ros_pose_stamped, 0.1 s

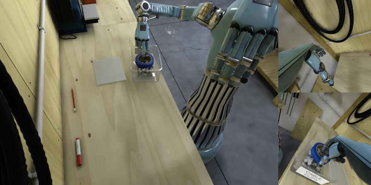R 138 -470 1023, 0 0 -100, 86 50 0, 51, tips 16 56 128, 26 123 128, 7 123 127, -9 63 71, -21 61 63. L 598 -24 1518, 0 0 -100, -100 0 0, 108, tips 16 -23 126, 25 -155 127, 6 -155 127, -11 -156 122, -28 -156 103. Camera 998 -27 1827, -55 -30 -78, -50 87 1
right_pose: {position: {x: 0.1375, y: -0.4696, z: 1.0226}, orientation: {x: 0.499, y: 0.867, z: -0.002, w: 0.000}}
right_gripper: {position: 0.0507}
right_thumb: {thumb_x: 0.0163, thumb_y: 0.0560, thumb_z: 0.1277}
right_index: {index_x: 0.0257, index_y: 0.1231, index_z: 0.1278}
right_middle: {middle_x: 0.0070, middle_y: 0.1232, middle_z: 0.1275}
right_ring: {ring_x: -0.0093, ring_y: 0.0632, ring_z: 0.0712}
right_little: {little_x: -0.0206, little_y: 0.0606, little_z: 0.0630}
left_pose: {position: {x: 0.5977, y: -0.0237, z: 1.5181}, orientation: {x: 0.707, y: -0.708, z: 0.000, w: 0.001}}
left_gripper: {position: 0.1080}
left_thumb: {thumb_x: 0.0161, thumb_y: -0.0229, thumb_z: 0.1264}
left_index: {index_x: 0.0249, index_y: -0.1552, index_z: 0.1273}
left_middle: {middle_x: 0.0065, middle_y: -0.1551, middle_z: 0.1273}
left_ring: {ring_x: -0.0114, ring_y: -0.1558, ring_z: 0.1225}
left_little: {little_x: -0.0280, little_y: -0.1557, little_z: 0.1031}

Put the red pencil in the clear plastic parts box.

right_pose: {position: {x: 0.1627, y: -0.4800, z: 1.0574}, orientation: {x: 0.530, y: 0.848, z: -0.001, w: 0.000}}
right_gripper: {position: 0.0601}
right_thumb: {thumb_x: 0.0163, thumb_y: 0.0505, thumb_z: 0.1282}
right_index: {index_x: 0.0257, index_y: 0.1273, index_z: 0.1275}
right_middle: {middle_x: 0.0072, middle_y: 0.1273, middle_z: 0.1277}
right_ring: {ring_x: -0.0094, ring_y: 0.0631, ring_z: 0.0713}
right_little: {little_x: -0.0199, little_y: 0.0608, little_z: 0.0630}
left_pose: {position: {x: 0.5978, y: -0.0233, z: 1.5180}, orientation: {x: 0.707, y: -0.707, z: 0.000, w: 0.001}}
